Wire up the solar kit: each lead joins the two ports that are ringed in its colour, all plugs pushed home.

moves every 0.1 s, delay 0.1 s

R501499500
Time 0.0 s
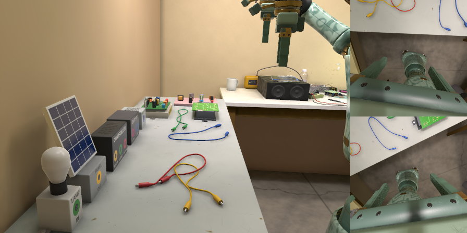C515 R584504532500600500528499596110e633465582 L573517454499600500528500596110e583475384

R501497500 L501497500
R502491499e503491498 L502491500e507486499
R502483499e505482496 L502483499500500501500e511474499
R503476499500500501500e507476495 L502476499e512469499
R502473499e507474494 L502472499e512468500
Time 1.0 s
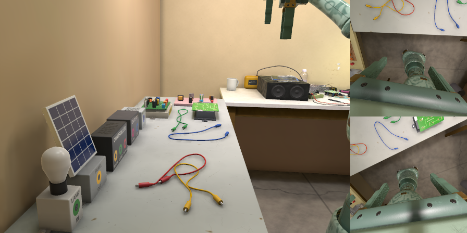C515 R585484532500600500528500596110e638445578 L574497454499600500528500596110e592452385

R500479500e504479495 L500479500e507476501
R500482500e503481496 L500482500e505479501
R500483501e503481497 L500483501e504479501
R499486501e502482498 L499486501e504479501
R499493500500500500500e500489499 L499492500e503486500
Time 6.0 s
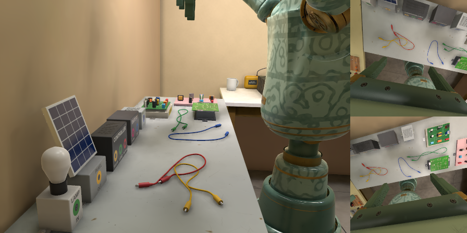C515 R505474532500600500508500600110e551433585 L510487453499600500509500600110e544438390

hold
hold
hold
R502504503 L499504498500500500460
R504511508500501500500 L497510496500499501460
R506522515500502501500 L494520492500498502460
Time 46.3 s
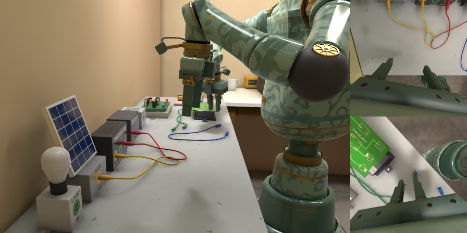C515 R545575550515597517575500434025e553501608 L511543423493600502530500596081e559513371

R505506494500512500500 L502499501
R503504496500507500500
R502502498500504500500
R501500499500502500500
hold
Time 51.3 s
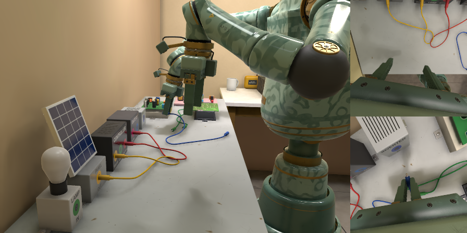C515 R490577539478597505524500597011e536487589 L511543423494600502530500596081e559513371

R482509498500488501500
R483510500
R487508501500500500500
R492505501
R496502500
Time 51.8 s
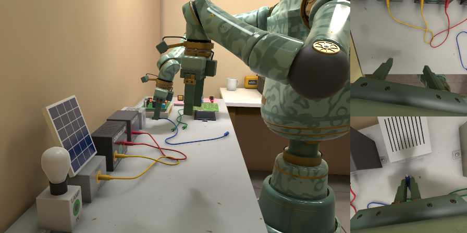C515 R481581539478597502509500600011e534491585 L511543423494600502530500596081e559513371

hold
hold
hold
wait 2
R499500505
R496500510
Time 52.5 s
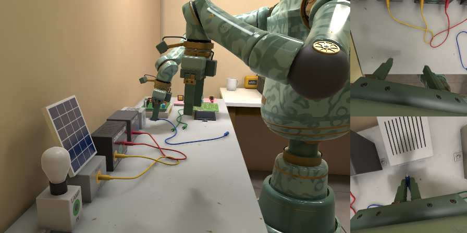C515 R481582539478597502509500600011e534491585 L511543423494600502530500596081e559513371

R493501512
R491501511500500499500
R490500507
R489499503
R488499501500500501500
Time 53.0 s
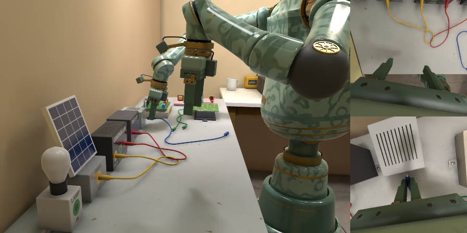C515 R476582544479598502509500600011e534492584 L511543423494600502530500596081e559513371

R488499501500500502500
R485498502501500503500
R483498502501500504500
R485498502
hold
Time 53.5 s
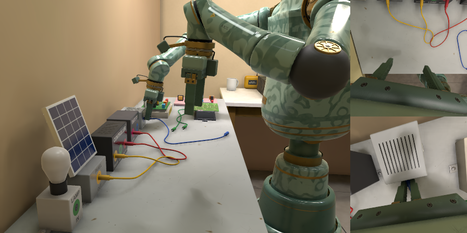C515 R473583544479598503510499600011e533493581 L512542423493600502530500595081e559513371

hold
R492498501
R499499501500500504514
R500499500
hold
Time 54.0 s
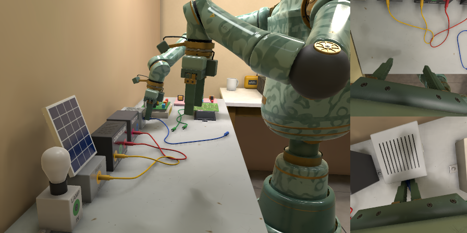C515 R473582544477597502509500600025e533492583 L511543423494600502530500596081e559513371

R502499500
R502498500500500501500
R502494500
R504488500
R511482498500502500500
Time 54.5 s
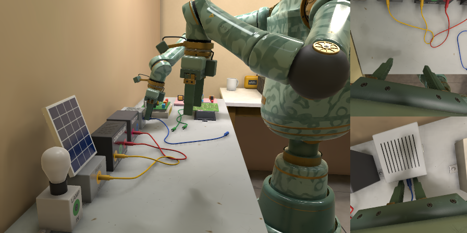C515 R474581544476597502509500600025e534490584 L511543423494600502530500596081e559513371

R518480494500506500500
R524484492500516500500
R529490490500525499500
R535493487500530499500
R539493485500531500500e499500498
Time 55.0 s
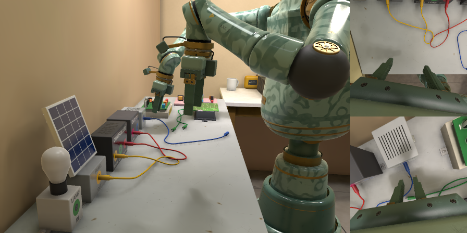C515 R486573540478597509536500593025e535484587 L511543423494600502530500596081e559513371

R542495485500532500500e498502496
R542496485499532499500e497503494
R541497485499532499500
R541499485500532499500
R542501484500532499500
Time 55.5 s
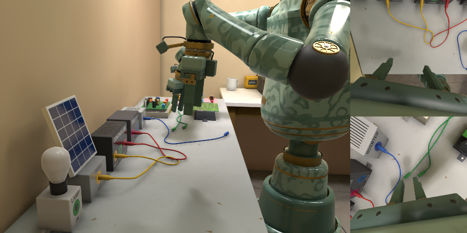C515 R508571532486597519582500557025e533486584 L511543423494600502530500596081e559513371

R543503484499532499500
R542505484499532499500
R542506484500532500500
R542508483500532500500
R541508483499531500500
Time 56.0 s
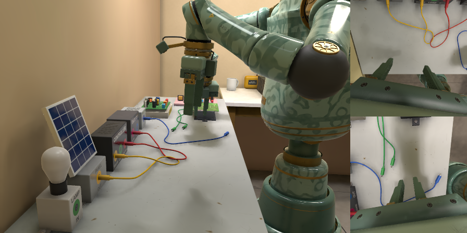C515 R531573524499597523600501500025e533496578 L511543423494600502530500596081e559513371

R537508486499529499500e506528495
R532507488500525499500e507526495
R524505490500518500500e506520496
R517503493500512500500e504513497
R511502496500508500500
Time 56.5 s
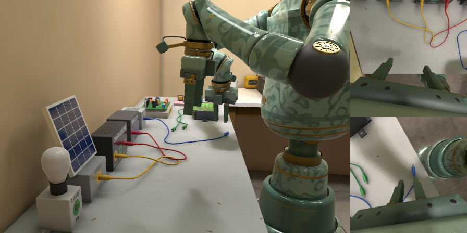C515 R547577517509597521590500457025e536508576 L511543423494600502530500596081e559513371

R506501498500505500500
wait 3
R500500500
hold
hold
R502504503
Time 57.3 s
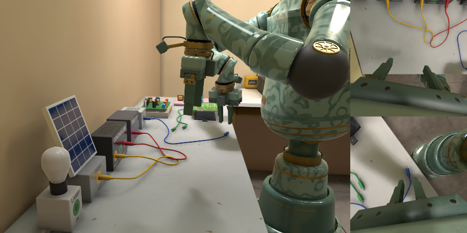C515 R550577516511597520587500452025e536509575 L511543423494600502530500596081e559513371

R504509506
R505516509
R505521509
R503521506e504507503
R501518503e500502499
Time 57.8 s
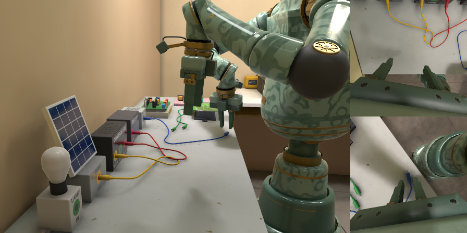C515 R552585520511597520588500452025e538513578 L511543423494600502530500596081e559513371

R501513500499499500500e500501498
R500508500
R500504500500500500500
hold
hold
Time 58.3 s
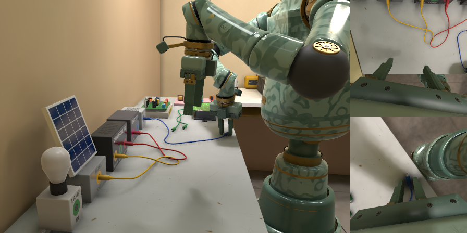C515 R552590520511597520588500452025e539514577 L511543423494600502530500596081e559513371

R501499500500500500476
hold
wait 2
R500500500
hold
hold
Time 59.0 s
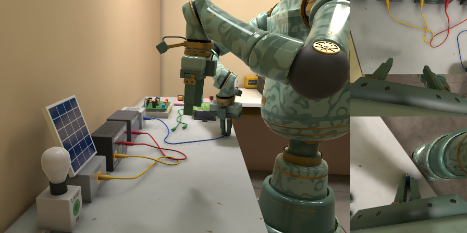C515 R552590520511597520588500452011e539514577 L511543423494600502530500596081e559513371

R500494500
R499487500
R495481499500498500500
R489478498500495500500
R485480498500487500500
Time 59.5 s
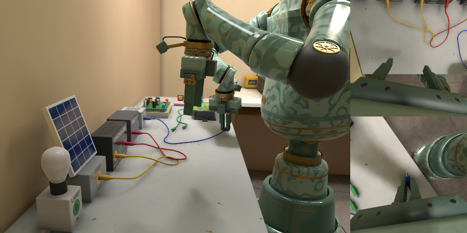C515 R549583519510597520589500455011e536508577 L511543423494600502530500596081e559513371

R482485497500478500500
R476486496500472500500
R470485495500470500500
R467485495500469500500
R466485495500469500500
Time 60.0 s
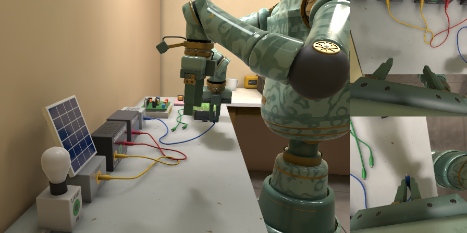C515 R535575517500597522600500504011e531495572 L511543423494600502530500596081e559513371

R466488494500470501500
R465491494500470501500
R464495493500469500500e497488495
R464498493500469500500e498493495
R463502493500469501500
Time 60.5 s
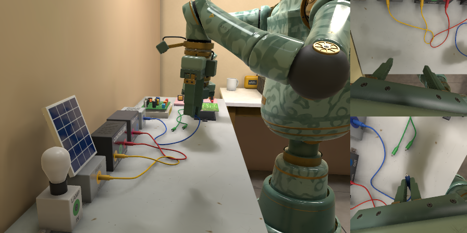C515 R516571513488597519582499558011e528486568 L511543423494600502530500596081e559513371

R463504492500469501500
R462508492499469501500
R461510492499469500500
R462511492500469500500
R464511492500470501500
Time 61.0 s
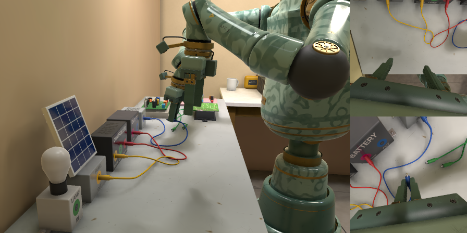C515 R495576509480598509537499593011e528487564 L511543423494600502530500596081e559513371

R471510494499475501500
R478509497499482501500
R481509499500491501500
R484510499500497500500
R488508499
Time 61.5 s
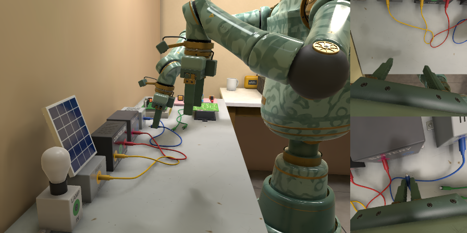C515 R482581507478598502509500600011e528492559 L511543423494600502530500596081e559513371

R493506501
R497502501
hold
hold
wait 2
R497499504
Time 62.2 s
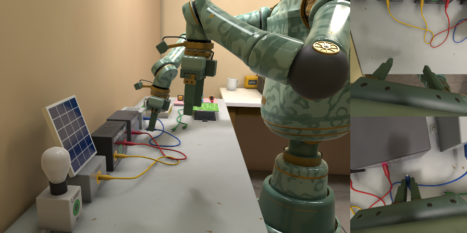C515 R480583507478597502509500600011e528494558 L511543423494600502530500596081e559513371

R494499507500500499500
R491499509
R489499510500500499500
R489499508
R490499505
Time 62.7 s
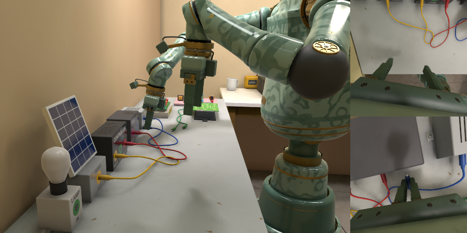C515 R475582511480598502509500600011e528495558 L511543423494600502530500596081e559513371

R491499502
R491499501
R489499501500500501500
R486499502500500502500
R483499502500500503500
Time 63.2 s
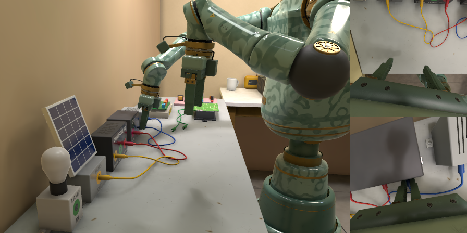C515 R471582512481598502510500600011e529496555 L512542423493600502530500595081e559513371

R481499503500500505500
R483499502
R483499502
hold
R483498502
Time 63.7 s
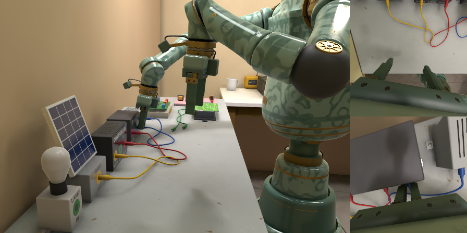C515 R470582512481598502510500600011e529497554 L512542423493600502530500595081e559513371

hold
hold
R492499501
R498499501500499505514
R499499500
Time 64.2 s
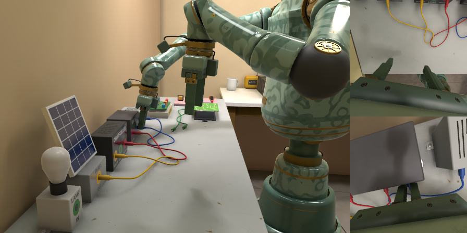C515 R470582512479598502509500600016e528496556 L511543423494600502530500596081e559513371

hold
hold
R501498500
R502494500
R504487501500500500540
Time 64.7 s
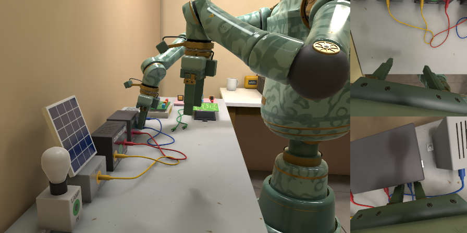C515 R470581512477597502509500600025e528495557 L511543423494600502530500596081e559513371

R510478507500501500540
R518473516500501499540
R527473529500502498516
R534477540500503497500
R538478545500504496500
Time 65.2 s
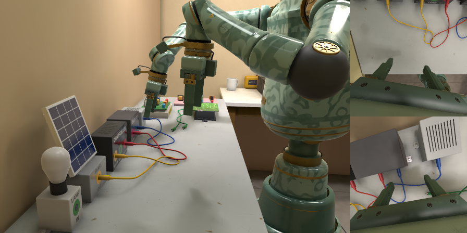C515 R481569524479598502512500599080e530482575 L511543423494600502530500596081e559513371

R539478546500504496500
R539478547500503496500
R539478548500503496500e532484551
R540477548500504496500e536486548
R540478548500504495500e540483544
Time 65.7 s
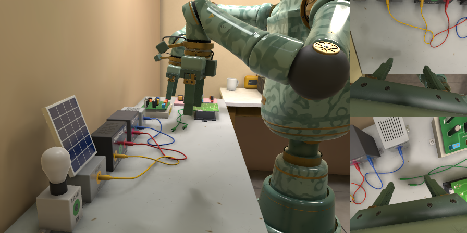C515 R501557549485599503519500598080e545471602 L511543423494600502530500596081e559513371

R539478547500504495500e544485541
R538478546499504496500
R537480543500503496500
R532483537500503497500e547504528
R524487528500502497500e537509520
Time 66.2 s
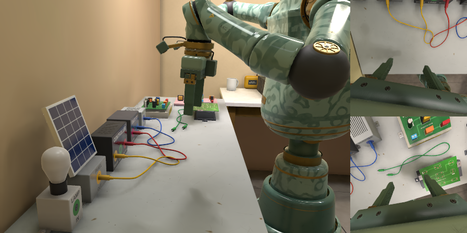C515 R520546571491600502525501597080e570468622 L511543423494600502530500596081e559513371

R517491520500502497500
R510494513
R507497508
hold
R501499501
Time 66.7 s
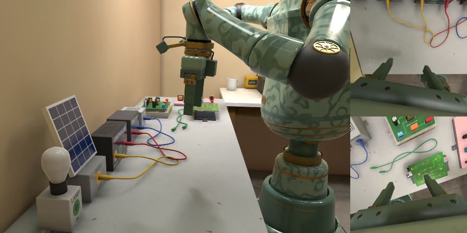C515 R525543578493600502526500596080e579470626 L511543423494600502530500596081e559513371

hold
hold
hold
B502497500
B507490500
B513481500
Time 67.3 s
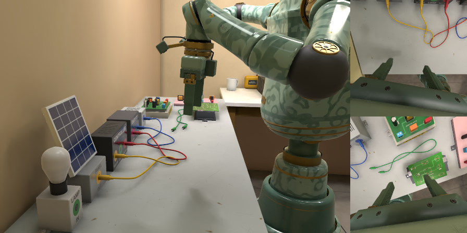C515 R525542579493600502526500596080e578470628 L511543424493600502530500596081e558513373

B516476500
B515479500
B508488500
hold
hold
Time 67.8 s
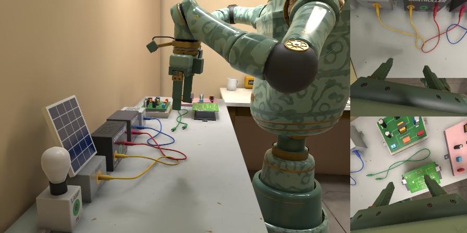C515 R519543589493600502526500596080e573470637 L505543434494600502530500595081e553513382

hold
hold
hold
hold
hold
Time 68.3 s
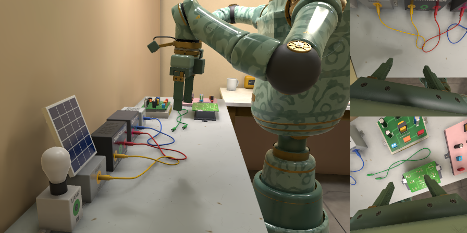C515 R520543589493600502526500596080e573470637 L506543433494600502530500595081e553513381

hold
hold
hold
L500500501
L498501503501500501500
L495503506502500502500e498502502
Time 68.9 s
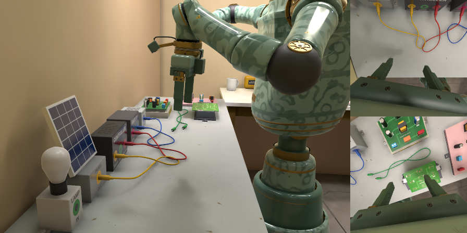C515 R520543588493600502526500596080e573470637 L505543434493600502530500595081e553514382

L493504510503500502500e496502504
L490505513503499503500e495504506
L488506517504499504500e494505507
L485507520505500505500e493506508
L482507524506501507500e492507510
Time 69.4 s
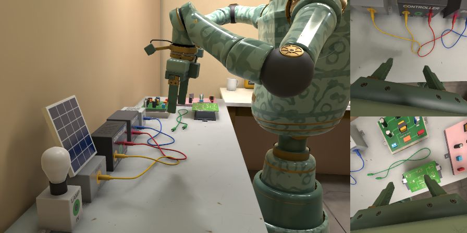C515 R520543589493600502526500596080e573470637 L500546440488599508529496596081e550516385

L478508527506501509500e492508511
L475507530507502511500e491509513
L472506534507503513500e490509514
L470504538507505515500e488508516
L468501542507507518500e488508518
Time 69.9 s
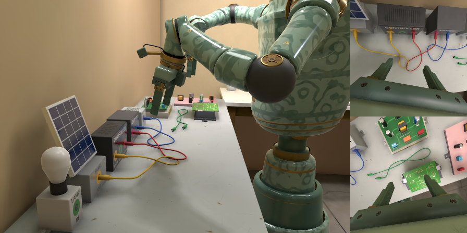C515 R520543589493600502526500596080e573470637 L486550456471594519534491594081e544520392

L467498546507508520500e488508519
L466494549506510523500e487508521
L467489553506513526500e487507522
L471483558505516529500e487506523
L476476562504518532500e486505525
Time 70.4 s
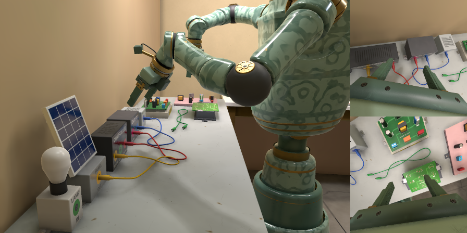C515 R520543589493600502526500596080e573469637 L468548482443573536554500584081e536524404

L483469566502520535500e486504526
L492464570501523538500e486502527
L504460573500526540500e486500527
L519460575498529542500e487499528
L535463575497531544500e488498529
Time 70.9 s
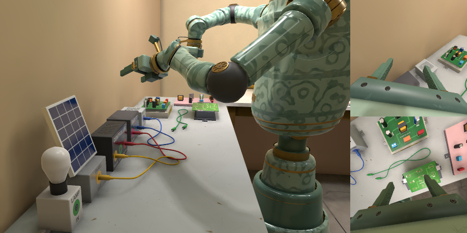C515 R520543589493600502526500596080e573470637 L462530519430529565570544556081e528524419

L550469574496533545500e488496529
L565477571494535546500e488494531
L577488563493536546500e490493531
L587502554492538546500
L591517542491540546500
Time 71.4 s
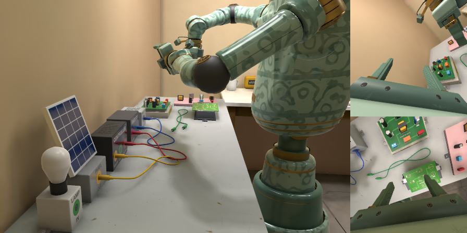C515 R520543589493600502526500596080e573469637 L493519558475497597530595511081e522520436

L589530529490541545500e492488530
L580539515489540544500e493486530
L565544502487539542500e492482529
L549546491485538540500e492478528
L532549482483536538500e493477527
